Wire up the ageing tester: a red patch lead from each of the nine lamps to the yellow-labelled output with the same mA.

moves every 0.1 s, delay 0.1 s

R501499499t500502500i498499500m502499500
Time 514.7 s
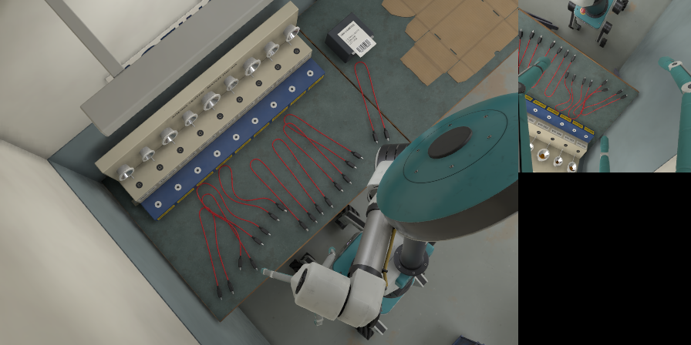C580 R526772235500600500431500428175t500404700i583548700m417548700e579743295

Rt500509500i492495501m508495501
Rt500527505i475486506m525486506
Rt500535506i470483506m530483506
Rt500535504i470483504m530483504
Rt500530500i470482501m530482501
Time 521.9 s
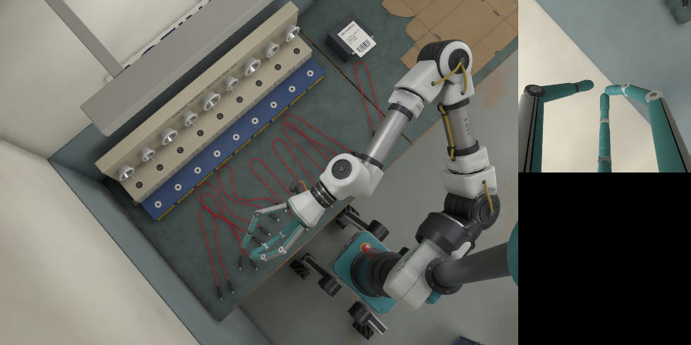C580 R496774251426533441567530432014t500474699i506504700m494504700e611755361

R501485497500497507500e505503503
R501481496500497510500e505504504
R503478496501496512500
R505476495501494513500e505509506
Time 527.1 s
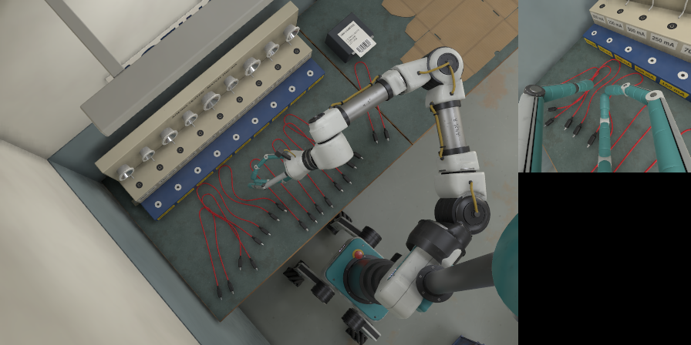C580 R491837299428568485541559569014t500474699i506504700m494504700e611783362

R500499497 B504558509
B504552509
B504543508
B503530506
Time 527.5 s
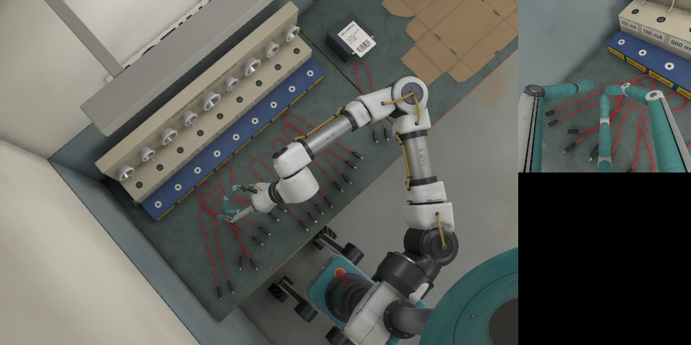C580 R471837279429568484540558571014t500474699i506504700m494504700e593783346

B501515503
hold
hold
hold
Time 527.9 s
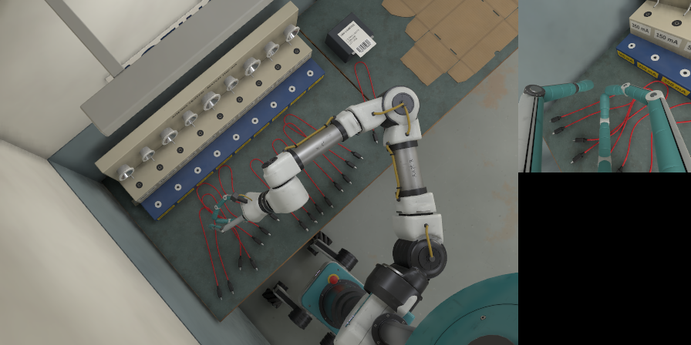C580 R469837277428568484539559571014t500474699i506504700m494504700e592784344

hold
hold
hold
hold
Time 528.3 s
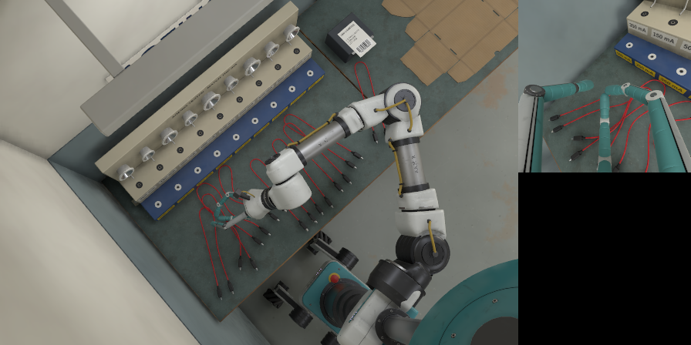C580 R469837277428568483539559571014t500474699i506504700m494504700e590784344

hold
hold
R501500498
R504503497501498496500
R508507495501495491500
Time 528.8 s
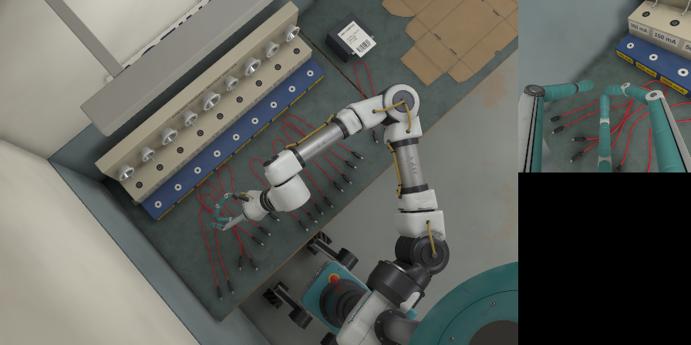C580 R469837277428568483539559571014t500474699i506504700m494504700e590783344

R512513494502491484500
R516519492502489478500
R519523490502487473500
R521526488502487470500
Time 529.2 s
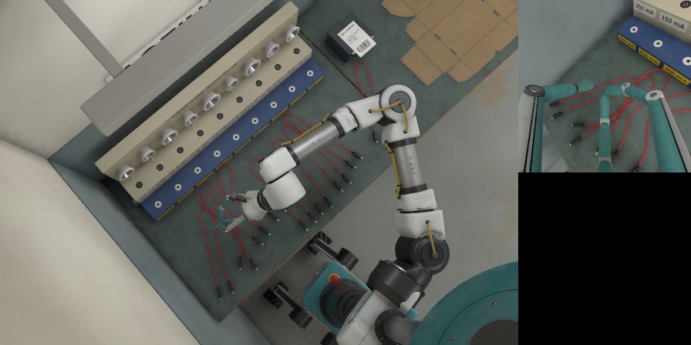C580 R474843275444580479543550575014t500474699i506504700m494504700e584783343

R522528487501487468500
R523529487501489467500
R522529486501490467500
R522530486501491466500
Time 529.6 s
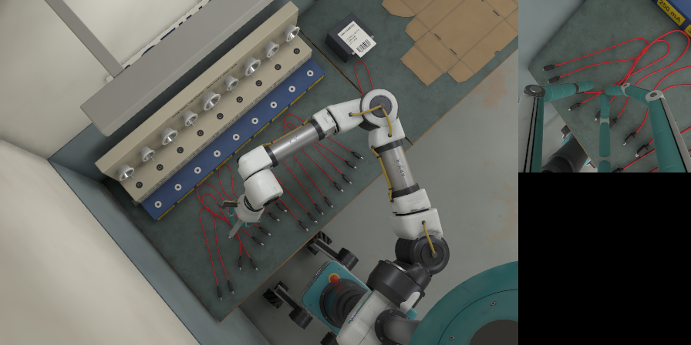C580 R483853271479594473547534582014t500474699i506504700m494504700e570784338

R522531486501493466500
R522533486501494466500e451514475
R521532487501496468500
R519530488501497470500
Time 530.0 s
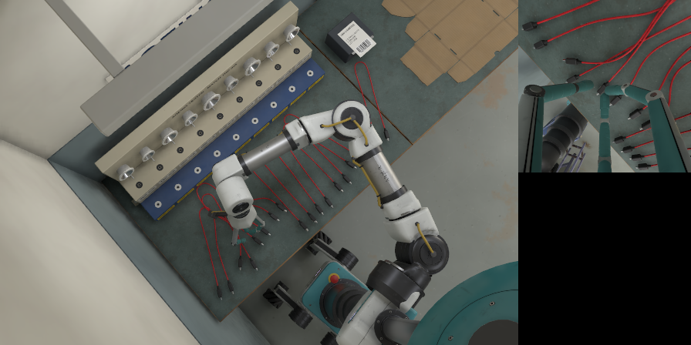C580 R493864266518595473549515586014t500474699i506504700m494504700e554788331

R516526490501498476500
R512520492501499481500
R508513494
hold
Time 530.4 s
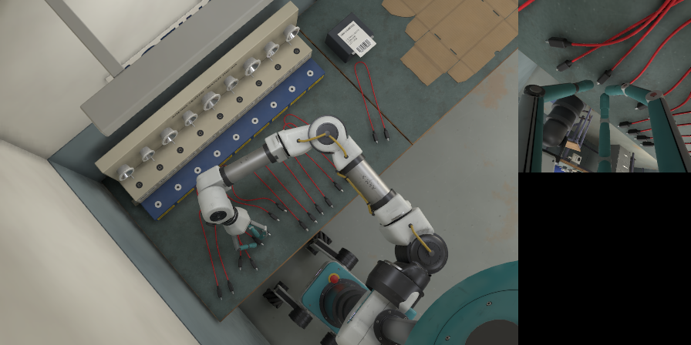C580 R500872263544586474549501587014t500474699i506504700m494504700e544794325

R502501498500500498500
hold
R500499499
hold
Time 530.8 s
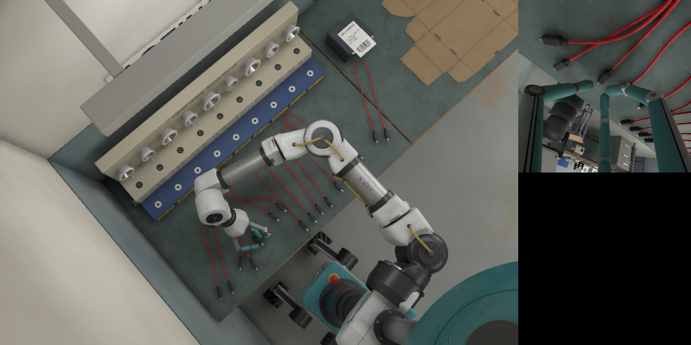C580 R501873263546585474549500587014t500474699i506504700m494504700e544795324

R498503500500501500500
R494509502500503501500
R492514503500504500500
R494516503
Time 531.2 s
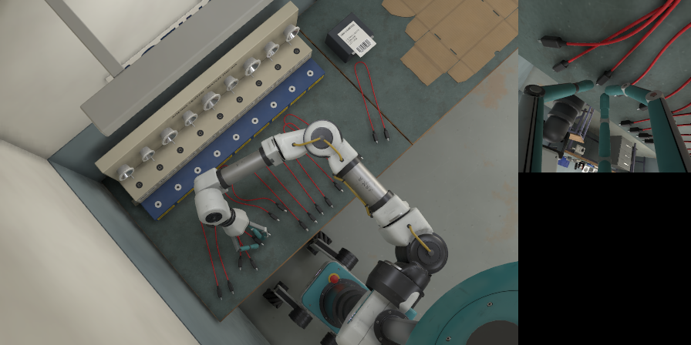C580 R499875264546585473551500586014t500474699i506504700m494504700e544796324

R497513501
hold
hold
Ri502499501
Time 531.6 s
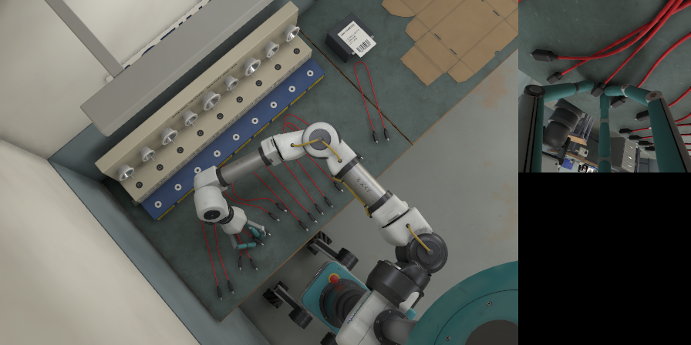C580 R498878264545584472553500585013t500474699i504503699m493504700e543798324

Ri504499502
Ri505499502
Rt500503500i500499501m504498500
Rt500505500i498498501m505498500
Rt500505500
Rt500505500
Rt500506498i494495497m512495495
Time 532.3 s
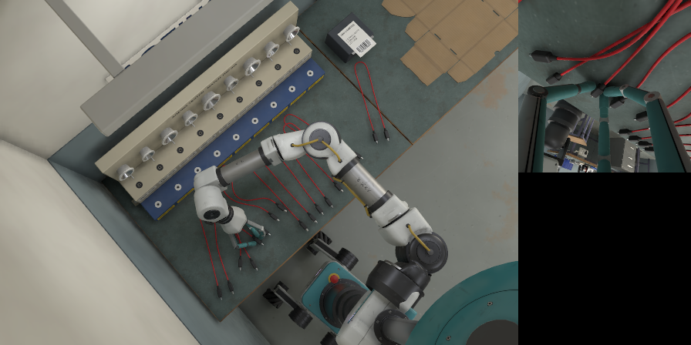C580 R498878265545585472553500585009t500478700i503503699m493503701e543798324

Rt500519493i477485487m529485485
Rt500532486i462477474m543476471
Rt500536484i457474469m548474466
Rt500531487i461476474m544476471
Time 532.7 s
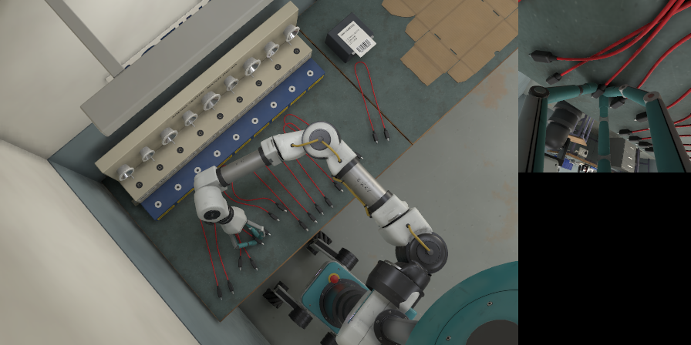C580 R498879264545585472553500585004t500482698i501502698m495501700e543798324

Rt500522492i470481482m536481479
hold
hold
R500498498501500501500t500523492
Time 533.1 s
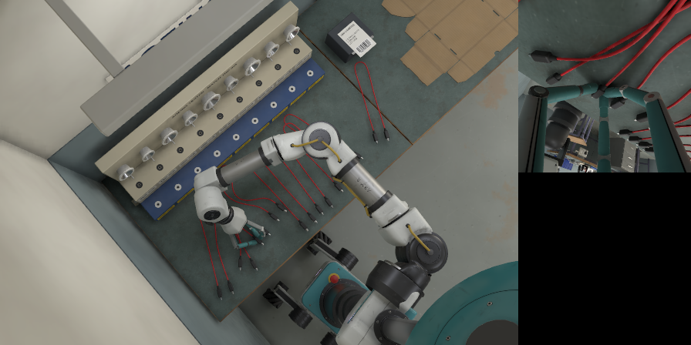C580 R498879264545585472553500585004t500482698i501502698m495502700e543798324

R500490498502500504500
R497480499504499507500
R483473502507497513500
R467471506510494518500
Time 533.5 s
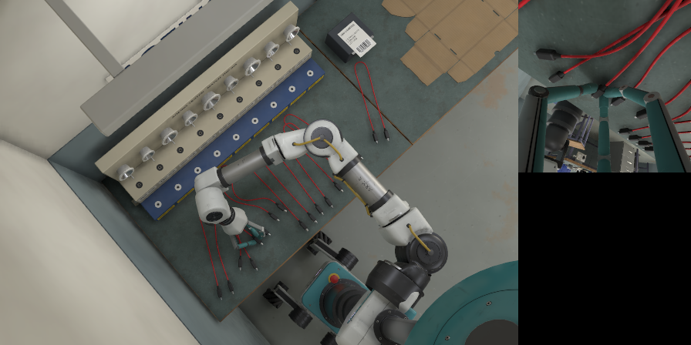C580 R496875265540589476552500586004t500482698i501502698m495502700e544794325

R449471510512491523500e491463488
R438472513513489526500
R434472516513487529500
R435473518513487530500
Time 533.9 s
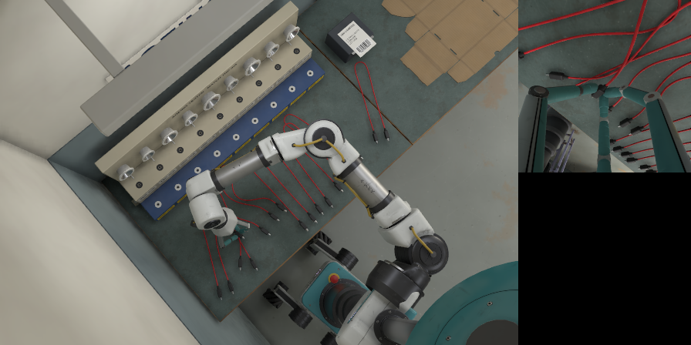C580 R477866270516598492542501591004t500482698i501502698m495502700e541782321

R442475523512487531500t500525491i468480480m538480477
R452478528511487531500t500528489i464477476m542477473
R464482536509487532500t500523492i470481482m536481479
R474485543508487532500e544495532
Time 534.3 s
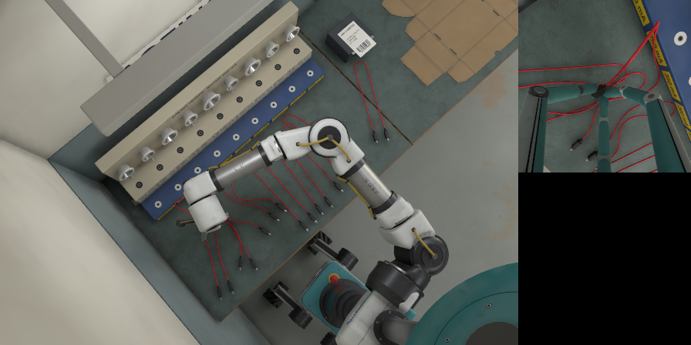C580 R457859281482598505527500596004t500482698i501502698m495501700e546776323

R483488548506487533500
R488490550505487533500
R490493549504487533500
R487497546504488533500
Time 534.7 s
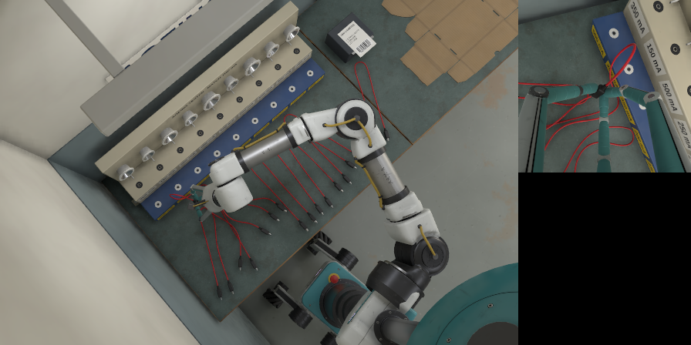C580 R450855298446584506513501599004t500482698i501502698m495501700e565778335

R477504535503492531500
R468511521502495529500
R465514508501497525500
R470514501501499519500t500527490i466479478m540478475
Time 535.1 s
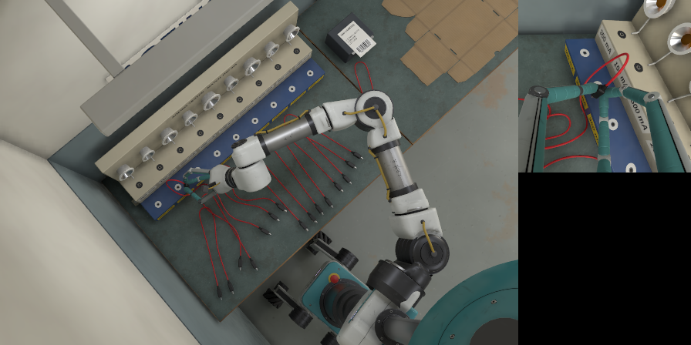C580 R439857307421562504505500600004t500482698i501502698m495501700e575790341

R481508499501500512500t500530487i462476474m544476471
R491503498t500529489i463477476m542477473
Rt500523492i470481482m536481479
R500500498500500501500
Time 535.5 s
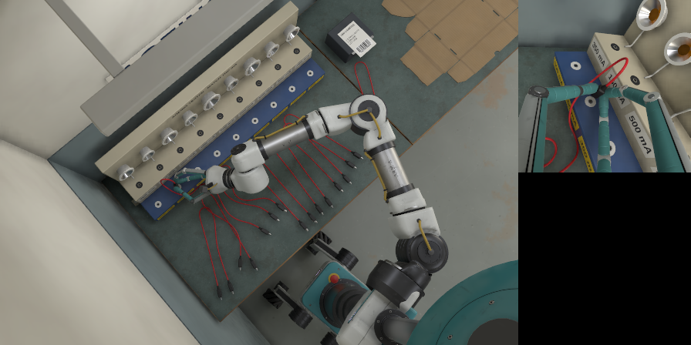C580 R434858307415553504505500600004t500482697i501502698m495501700e574796341

hold
hold
hold
R500500499502500500500
R500501499504500500500
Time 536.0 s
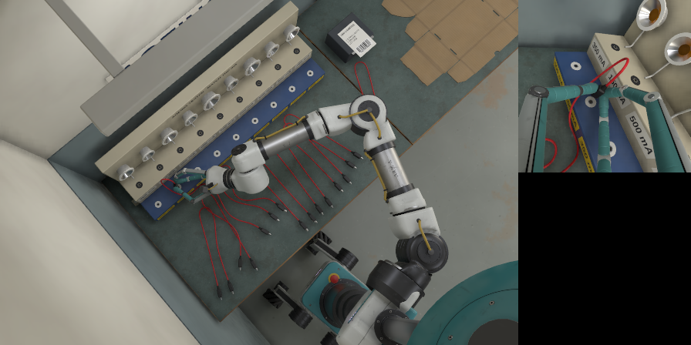C580 R434858307415553504505500600004t500482698i501502698m495501700e574797341

R500502498505500499500e495497498
R500501497506500499500
R500501497506500499500
R500502498506500499500
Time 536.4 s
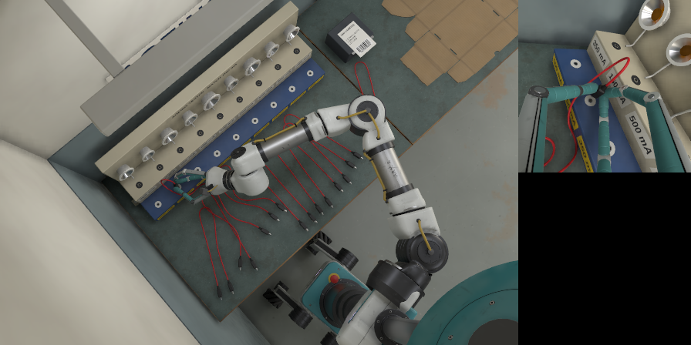C580 R434859307416553507504495600004t500482698i501502698m495501700e572796340

R500503498506500499500
R500503498506500499500
R500503498505500500500
R501504498
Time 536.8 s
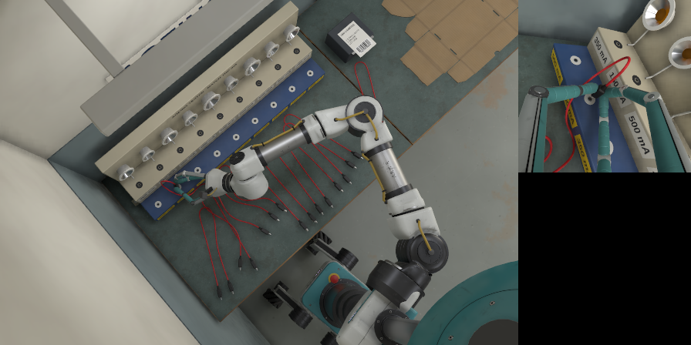C580 R434860307416554510504488599004t500482698i501502698m495501700e571796340

R501505499
R501506498
R500507499
R500508499
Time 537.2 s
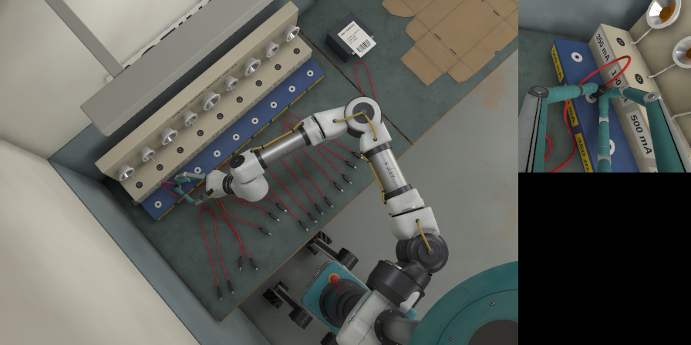C580 R434862307416553511504486599004t500482697i501502698m495501700e571798340

R500511500
R500513500t500526490i466478478m540478475
R500516500t500530488i461476474m543476471
R501517501t500533486i458474470m547474467
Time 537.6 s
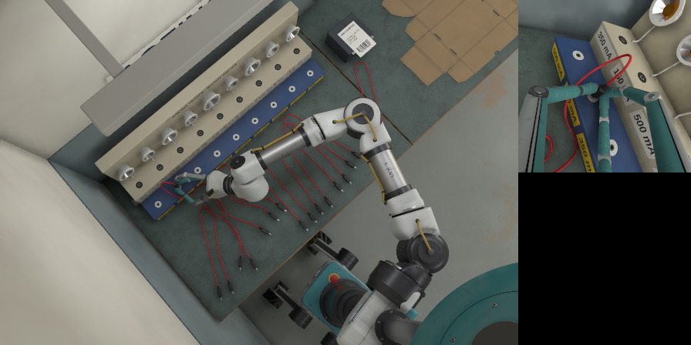C580 R434864307415552511504487599004t500483697i502502698m496502700e571800340

R500518501
R501514501501501498500
R500509501t500533486
R500503500e498495500
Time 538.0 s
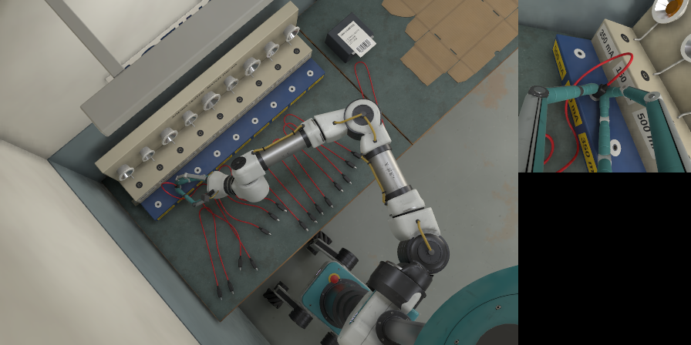C580 R434865307415552511504486599003t500483697i502503698m497502700e570801339

R500499500e499493500
R500496500e500492500
R500496499
hold
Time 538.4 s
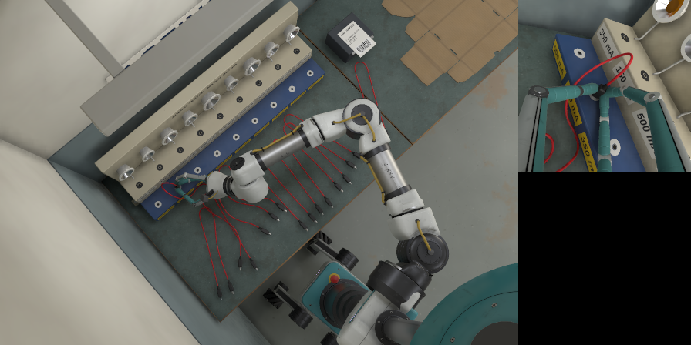C580 R434865307416553511505486599004t500483697i502503698m496502700e570799339

R501497499t500530488i461476474m543476471
Rt500522492i470481482m535481479
Rt500526490i466478478m539478475
Rt500530488i462476475m543476472
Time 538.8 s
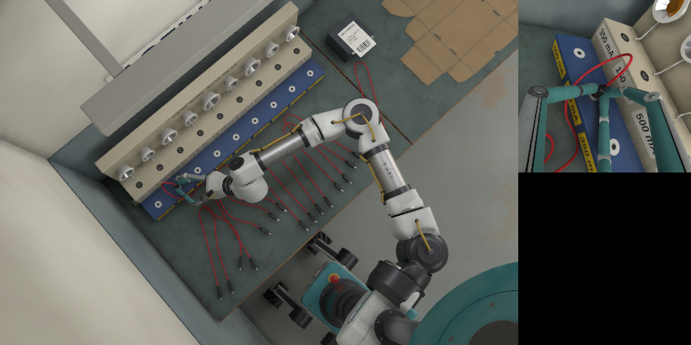C580 R434865307416554512505486599004t500482697i501502698m495501700e570798339

Rt500492500i504501501m499502499
Rt500489500
Rt500487500i504501501
Rt500494501m501501500
Rt500502501
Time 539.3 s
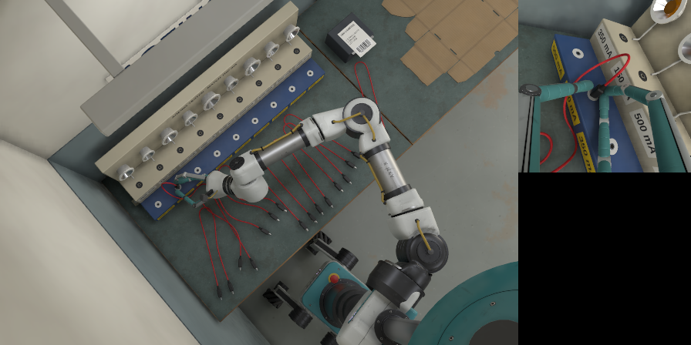C580 R434864308416554512505486599016t500470697i506504699m494503699e570798339

Rt500506501i500499501
hold
Ri499498501
Rt500501500i499498500
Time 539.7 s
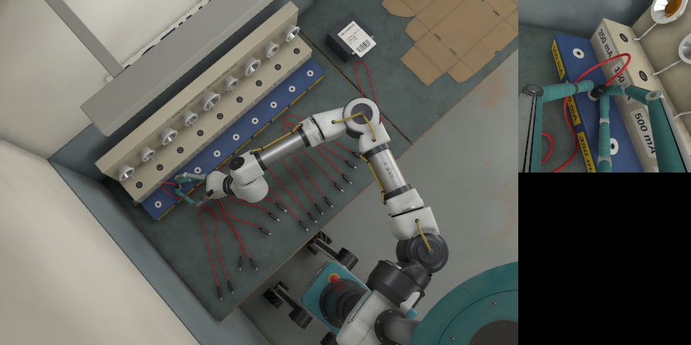C580 R434864308416554512505486599012t500476698i506503699m494503700e570798339

Ri498497499
Ri498497497
Ri498497496
Ri498498496
hold
R502497498i498498499
R511489498497500496500i499498502
R521480498494501490500i498497503
R531469496491502482500
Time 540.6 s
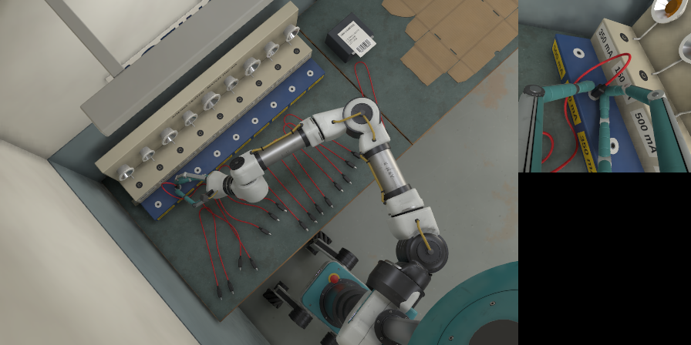C580 R436863307418556511505487599013t500476698i506503699m494503700e572795340

R536464492489504476500i499498501
R535468483489509472500t500499501i500501500
R533478473490515471500t500498501i500502499
R529490462492520472500i500502499e463467477
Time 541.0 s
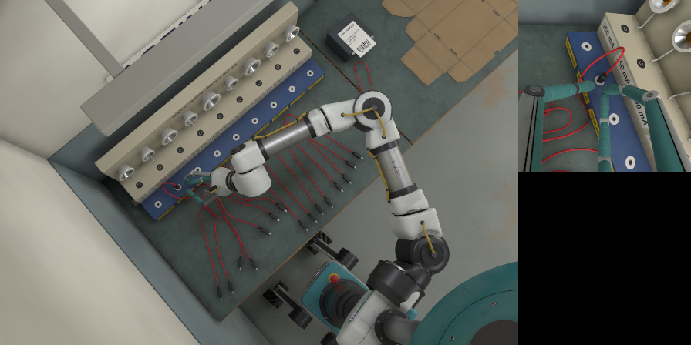C580 R448855304435575508509498600012t500475699i505501701m494503700e571780338

R524499458493525474500e455473472
R522504456493527476500
R521507457492528477500
R521508458490528477500
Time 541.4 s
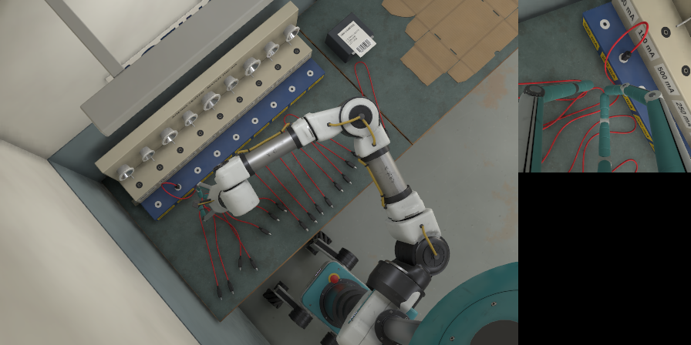C580 R458855291462592514536501593014t500474699i506503700m494503700e556772329

R520508459489528478500
R520509459487528479500
R521510460486527481500
R522510461484527482500
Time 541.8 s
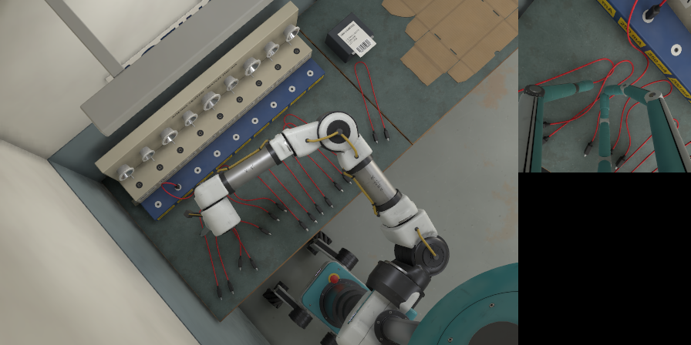C580 R466859278489599508564500577014t500474699i506503700m494503700e545775322

R522510462482528484500
R523510462481528485500e499524505
R523511463480528487500
R524514463479527488500
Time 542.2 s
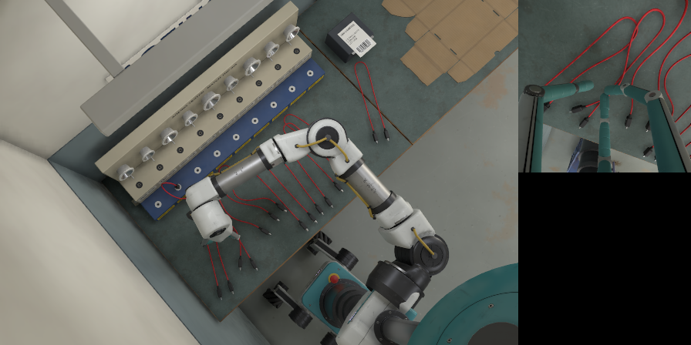C580 R474863264507599488585501553014t500474699i506503700m494503700e543782322

R524517463478527490500
R524520465478526492500
R524521467479525494500
R521519473482521495500
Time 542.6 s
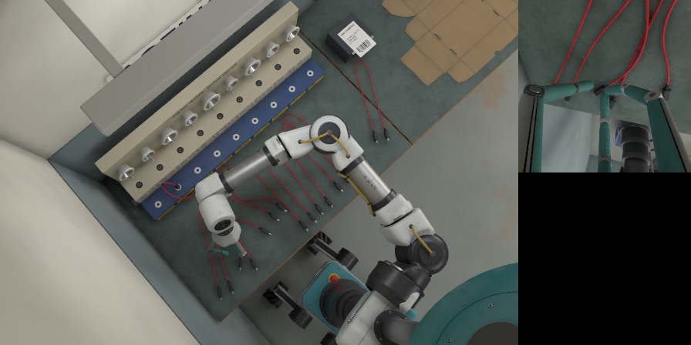C580 R482868250509592462597501525014t500474699i506503700m494503700e550794329

R516516479486516497500
R509509487
R504504492
hold
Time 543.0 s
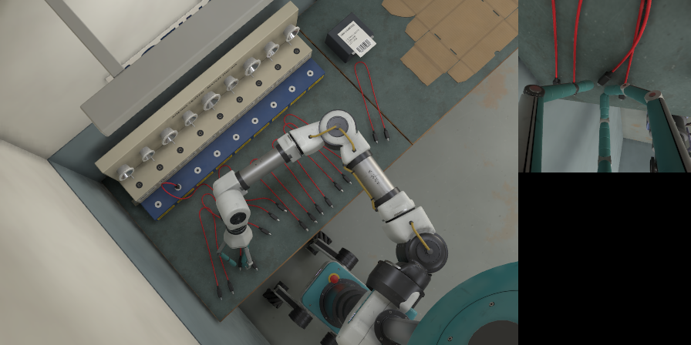C580 R486873243504585448600500508014t500474699i506503700m494503700e555801332

hold
R500500499500500500500
hold
hold
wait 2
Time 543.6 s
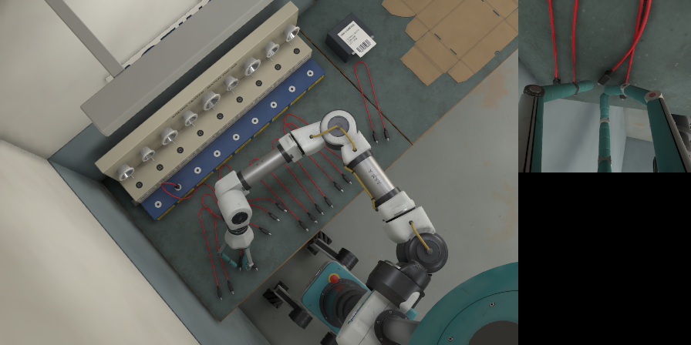C580 R486873243504585447600500508014t500474699i506503700m494503700e556802332

R500500499
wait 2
R500506503500501500500
R501512506500502500500
R501516507
R501514505
